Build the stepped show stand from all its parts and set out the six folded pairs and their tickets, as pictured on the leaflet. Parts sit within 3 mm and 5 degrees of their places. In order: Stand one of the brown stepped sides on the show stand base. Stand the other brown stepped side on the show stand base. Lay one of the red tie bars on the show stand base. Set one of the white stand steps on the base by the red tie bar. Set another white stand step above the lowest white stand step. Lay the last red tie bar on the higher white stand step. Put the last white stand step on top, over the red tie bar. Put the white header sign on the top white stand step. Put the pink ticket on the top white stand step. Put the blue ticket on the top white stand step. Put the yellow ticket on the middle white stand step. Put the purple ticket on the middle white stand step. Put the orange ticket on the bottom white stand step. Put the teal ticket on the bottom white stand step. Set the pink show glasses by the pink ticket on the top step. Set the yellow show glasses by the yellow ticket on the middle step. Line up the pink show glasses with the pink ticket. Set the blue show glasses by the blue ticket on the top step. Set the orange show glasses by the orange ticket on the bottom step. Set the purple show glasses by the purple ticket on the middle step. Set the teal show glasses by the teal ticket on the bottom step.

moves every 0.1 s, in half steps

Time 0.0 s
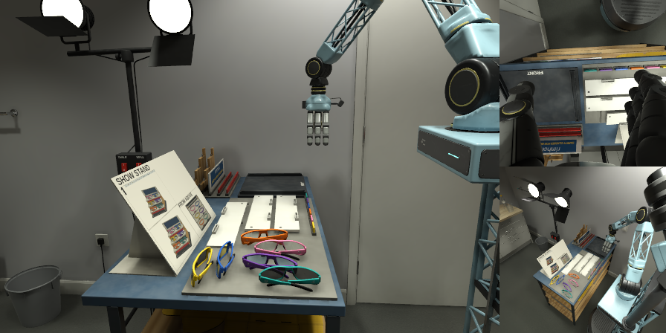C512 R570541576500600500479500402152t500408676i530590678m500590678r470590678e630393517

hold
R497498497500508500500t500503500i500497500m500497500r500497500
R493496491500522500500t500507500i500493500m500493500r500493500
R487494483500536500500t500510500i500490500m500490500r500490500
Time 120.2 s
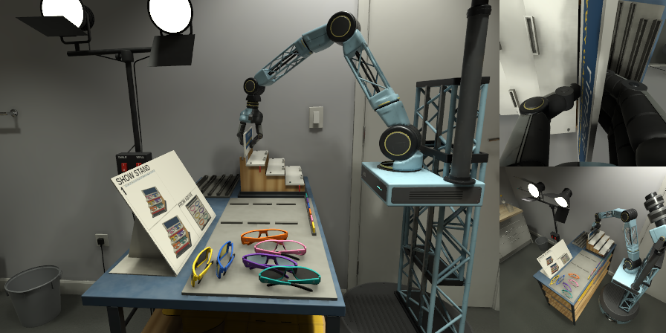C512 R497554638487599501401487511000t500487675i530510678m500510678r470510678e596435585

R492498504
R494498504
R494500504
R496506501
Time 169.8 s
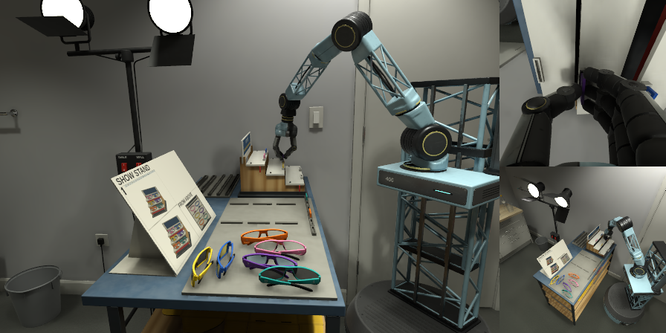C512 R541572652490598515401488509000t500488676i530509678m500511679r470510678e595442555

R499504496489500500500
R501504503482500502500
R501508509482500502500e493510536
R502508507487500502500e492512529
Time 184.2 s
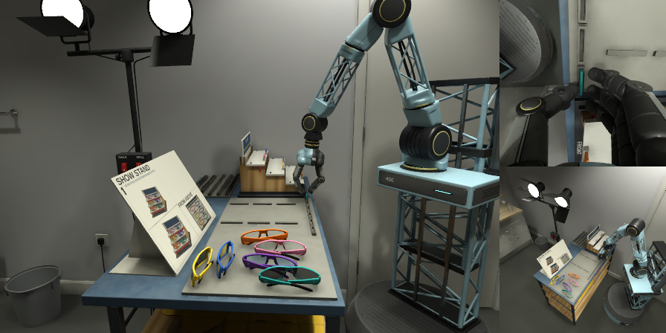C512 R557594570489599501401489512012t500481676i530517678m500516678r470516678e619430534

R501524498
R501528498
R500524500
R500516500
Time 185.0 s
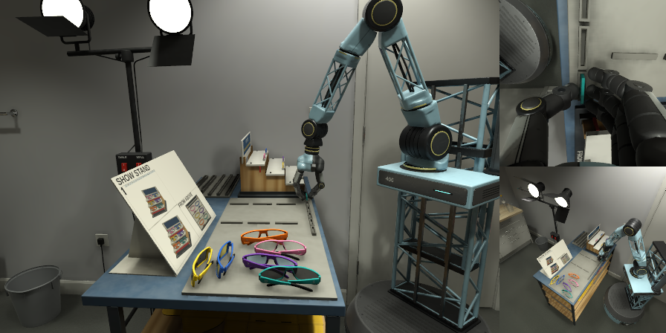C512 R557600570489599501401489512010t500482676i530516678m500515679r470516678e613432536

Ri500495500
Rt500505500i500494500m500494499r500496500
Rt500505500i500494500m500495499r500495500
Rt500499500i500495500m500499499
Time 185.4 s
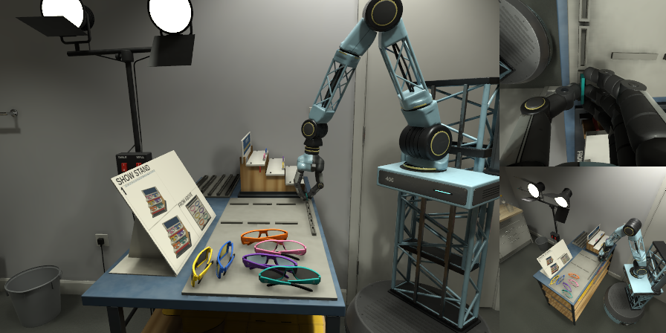C512 R557600570489599501401489512002t500486676i530510679m500511679r470511678e613432536

Ri500499499r500495500
Rt500504499i500498499m500497499r500500499
Rt500508497i500498499m500496499r500500499
Rt500511496i500496499m500495499r500500499
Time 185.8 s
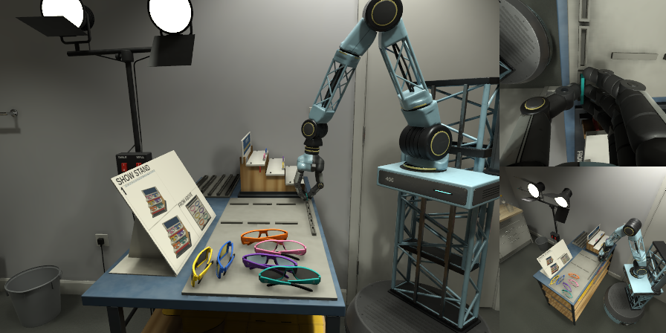C512 R557600570489599501401489512001t500486676i530509678m500511678r470510678e613432536

R500498500r500497499
R500484500t500508497i500496498m500494498
R500470500e527490484
R500464500
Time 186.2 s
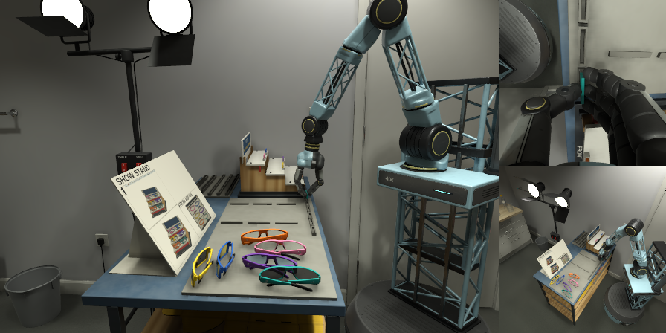C512 R557596570489599501401489512000t500487676i530508678m500511679r470510678e616431534

R500470500
R500482500
hold
hold
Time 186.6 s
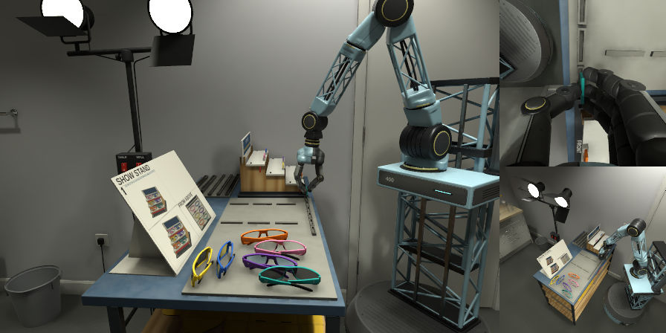C512 R557593570489599501401489512000t500487676i530508678m500511679r470510678e620429533

hold
R502476513
R504450531
R507434562503500499500
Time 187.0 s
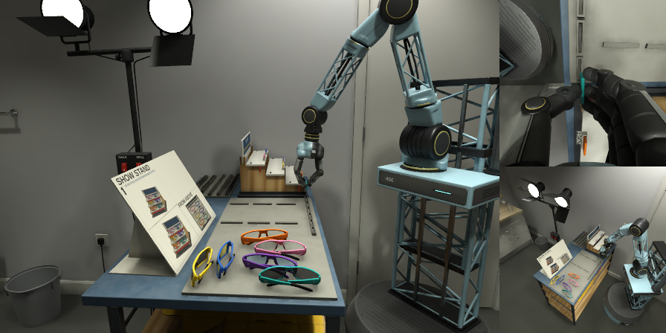C512 R557585575489599501401489512000t500487676i530508678m500511679r470510678e625427535

R508436588504500499500
R509448610505502498500
R511460621507502498500
R510474625509502499500
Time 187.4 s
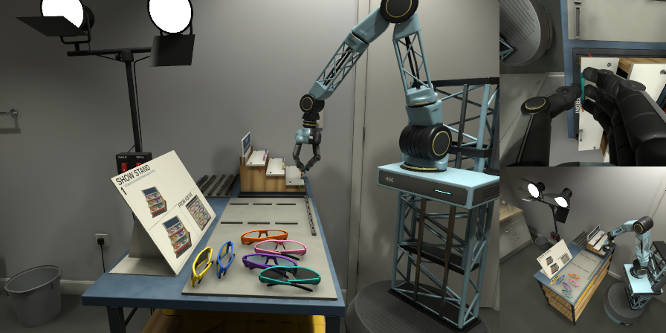C512 R559575599489599505401489512000t500487676i530508678m500511679r470510678e630425541

R511484626509502499500i500497499m500493497
R511492627509502499500
R511496627509502499500e445520527
R512500624509500499500
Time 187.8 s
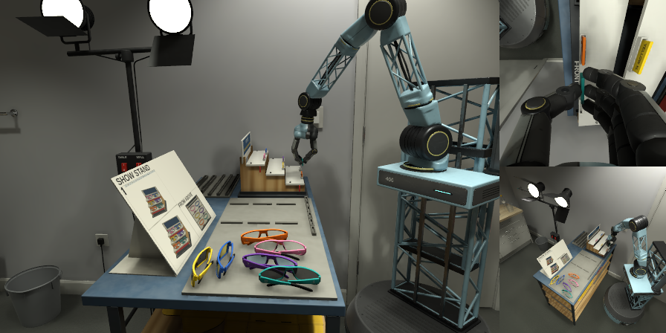C512 R562573627490599511401489513000t500487676i530509678m500510678r470510678e621428548

R509506614509500499500
R509514597
R509520576504502499500
R506528553504502499500
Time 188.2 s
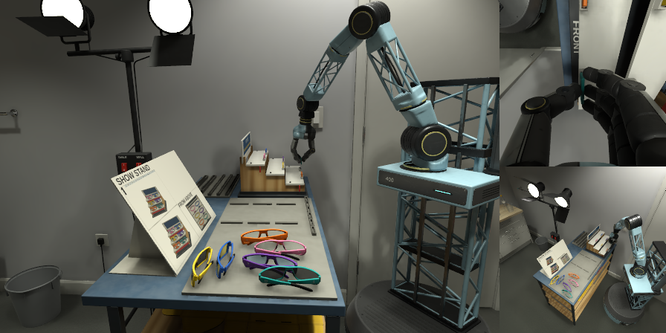C512 R564576647491599514401489513000t500487676i530509678m500510678r470510678e611433557

R503532537
R501522520
R501508504502500501500
hold
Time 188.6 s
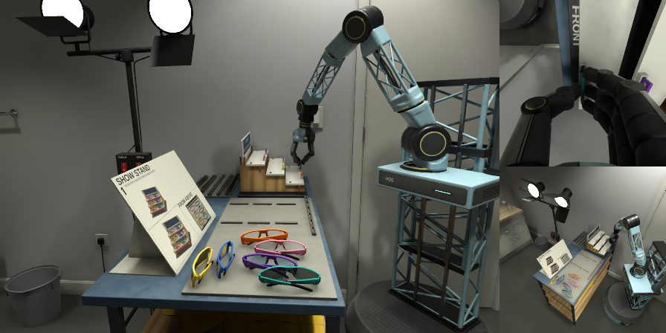C512 R564580651491598515401489513000t500487676i530509678m500510678r470510678e606436561

hold
hold
Re489506490
Re480510480
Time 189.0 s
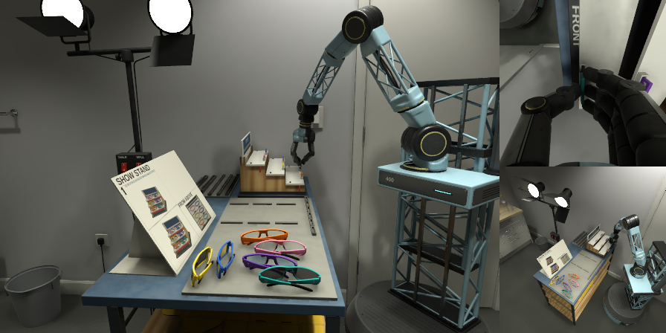C512 R564580651491598515401489513000t500487676i530509678m500510678r470510678e606436560

Re476512478
Re476512478
Re476512478
Re473514480
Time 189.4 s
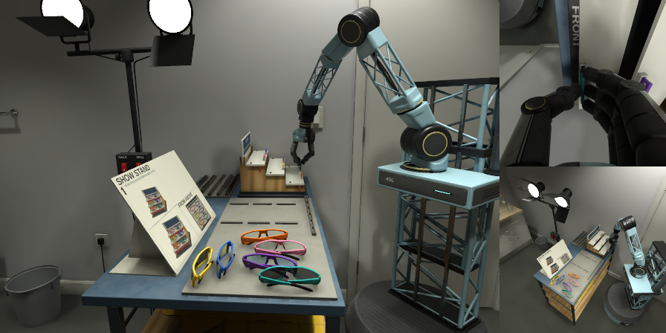C512 R564580650491598515401489513000t500487676i530509678m500510678r470510678e601439556

R500502500e476512483
R499508497501500503500e488506493
R498512495
R499512497
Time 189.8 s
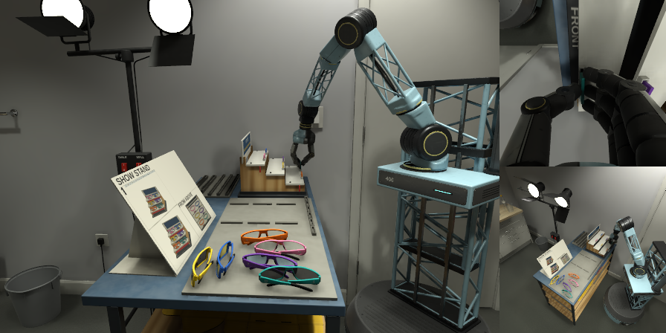C512 R563582650490598516402488513000t500487676i530509678m500510678r470510678e597440554

R498510499
R496506501
R494504500500498500500
R496504499
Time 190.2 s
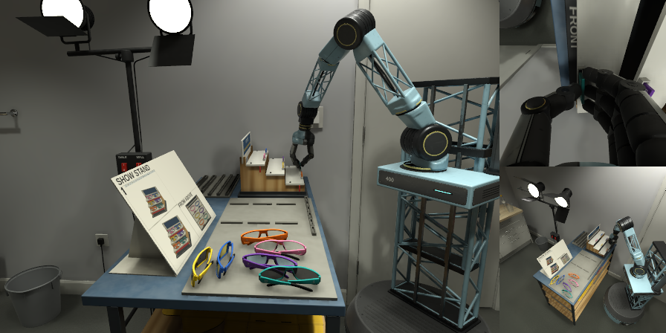C512 R563583650490598516402488512000t500487676i530508678m500511678r470511678e596441554

R501504496t500507497i500499500m500492497r500496498
R503504492497500501500
R501506492493500502500
R500506500485500501500
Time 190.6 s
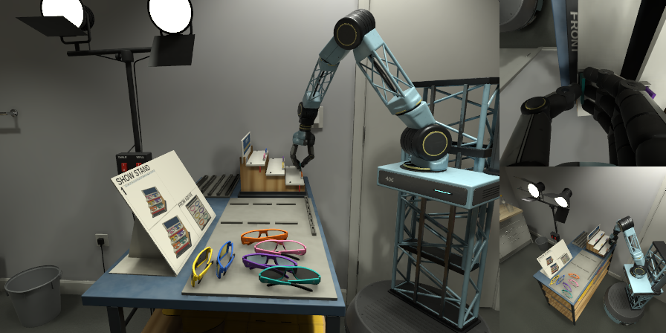C512 R563584649489599512402488513000t500487676i530509679m500511678r470510677e597441555

R500506506482500502500i500497498
R501508509484500503500
R502508505489500502500
R501506503496500501500
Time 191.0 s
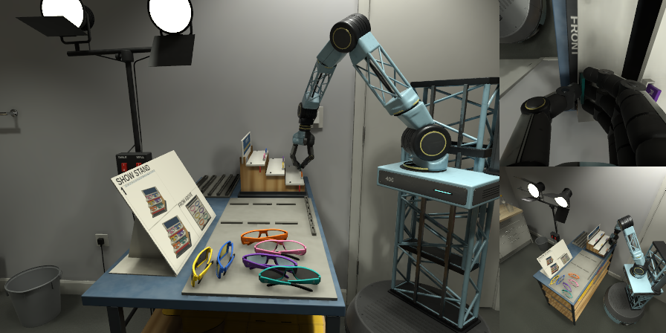C512 R563586650488599502402488514000t500487676i530509678m500510678r470510677e595443563

R500504500
hold
R500502500
hold
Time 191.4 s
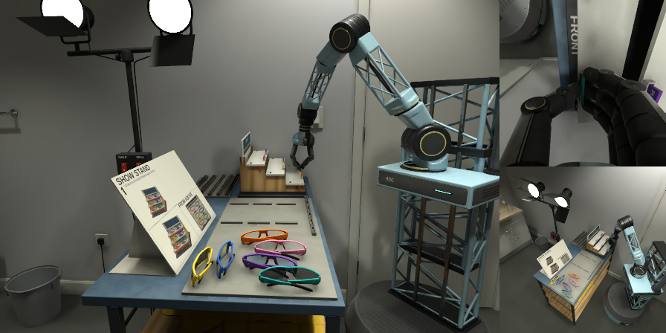C512 R563586650488599502402488514000t500487676i530509678m500510678r470510677e595443563

hold
Rt500504499i500498500m500495498r500499500
Rt500501500i500499500m500499500r500499500
Rt500499500i500501500m500501500r500501500
hold
Rt500499500i500501500m500501500r500501500
Rt500499500i500502500m500501500r500502500
Rt500497500i500503500m500503500r500504500
Rt500496500r500503500
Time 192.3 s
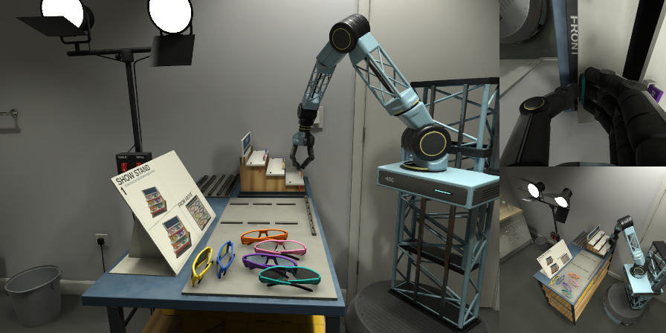C512 R563586650488599502402488514005t500485676i530512678m500513679r470513678e595443563

Rt500498500i500503500
hold
R500490500
R501468498m500500499
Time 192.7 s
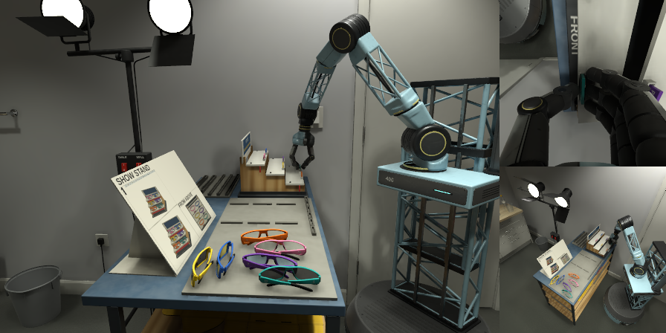C512 R563585650488599502402488514009t500482676i530514678m500515679r470514678e595443563

R498448489500498500500t500499499i500502499m500502499r500502500
R492436465500494500500t500499500i500502500e539472457
R483440436500488500500t500499500i500502500
R476462404501478498500
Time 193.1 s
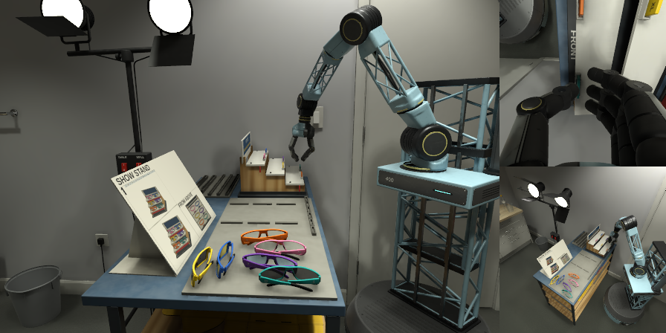C512 R561573642487599502401487509011t500482676i530516678m500517678r470516678e605436554

R472484383499472497500
R468496378498470499500
R469500376498470499500
R471504376498470499500e539484459
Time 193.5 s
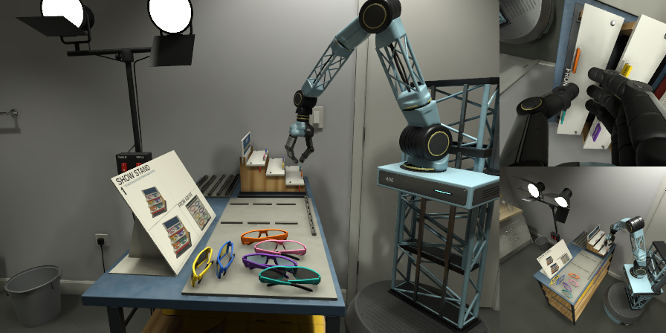C512 R555571616488599499402488487012t500482676i530517678m500517678r470516678e617430544

R469506376498470499500
R468508378500470500500
R470508378500470500500
R471506376498470499500
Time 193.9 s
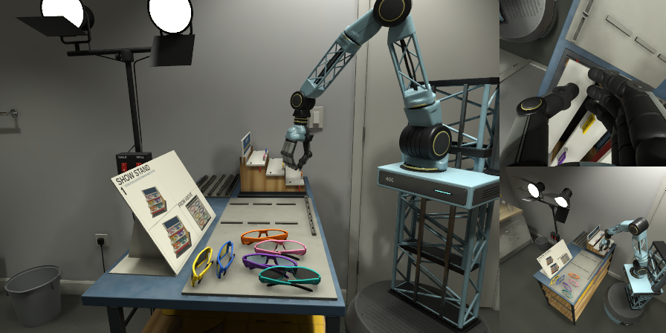C512 R548572589489599497407489465012t500482676i530517678m500517678r470516678e624428537

R471506376498470499500
R470506378498470499500
R468506378498470499500e500504464
R468508378498470499500
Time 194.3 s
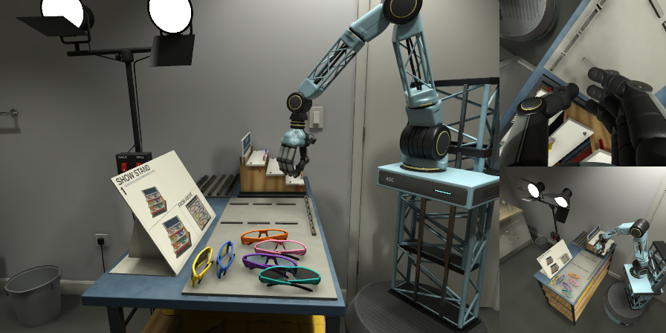C512 R542574562491599495417490445012t500482676i530517678m500517678r470516678e626428530

R469508376500470500500
R470506378500470500500
R470506378498470499500
R468506378497470501500
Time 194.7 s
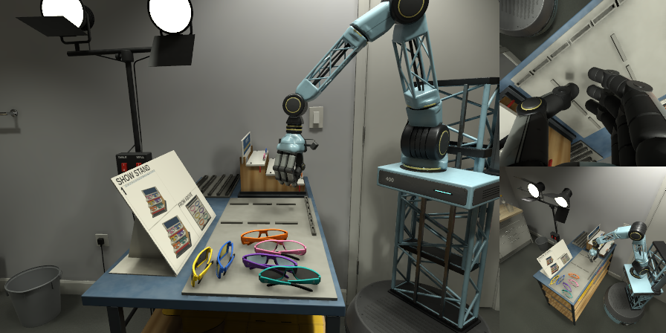C512 R535575534493600493432491427012t500482676i530517678m500517678r470516678e624430522

R468508378497470501500
R470506378498472499500e482520451
R469508376500470500500
R469508376499470502500
